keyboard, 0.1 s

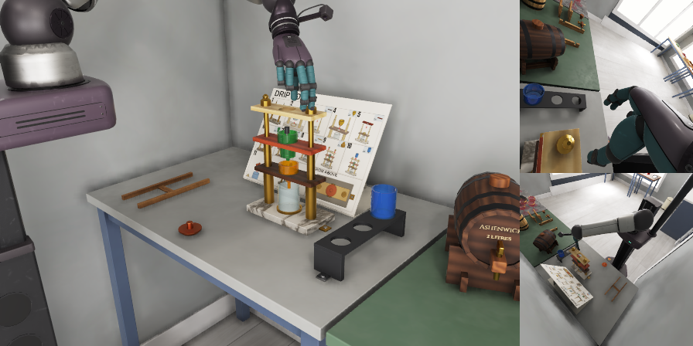R 78 200 959, 0 100 1, 20 1 -98, 82, tips 15 -2 124, 24 95 126, 6 95 126, -10 41 66, -22 39 60. Base. Camera 526, -1 36 93, 100 4 0

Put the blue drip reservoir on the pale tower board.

> d5 f7 s8 q4
